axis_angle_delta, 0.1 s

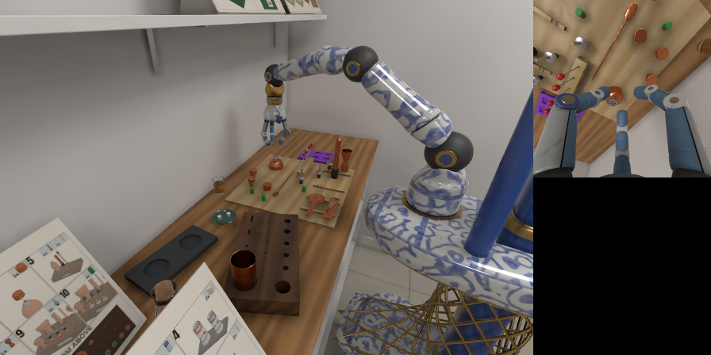R 649 -43 181, 1 0 -100, 97 26 1, 39, tips 0 -28 147, 24 14 146, -24 14 147. Base. Camera 58 852 616, 50 -71 -49, -82 -57 -1

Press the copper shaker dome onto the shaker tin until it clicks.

position: 2.3 -4.7 -2.1; rotation: -0.46 -0.89 -0.01 0.4; gripper: 4.0; index: -0.1 0.0 0.0; middle: -0.1 0.0 0.0
base: 0.0 0.0 0.0
